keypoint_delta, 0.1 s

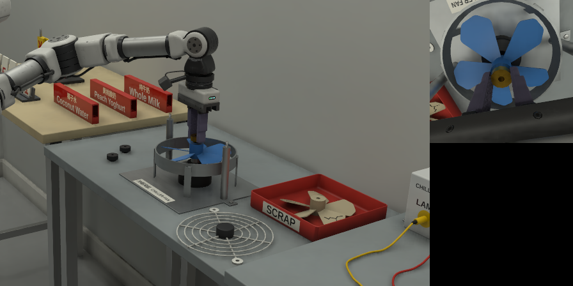R -16 543 1623, 0 100 0, -56 0 83, 27. Camera 667, 2 33 94, 100 -5 0

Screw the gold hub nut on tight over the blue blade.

R500501501479500501522500499
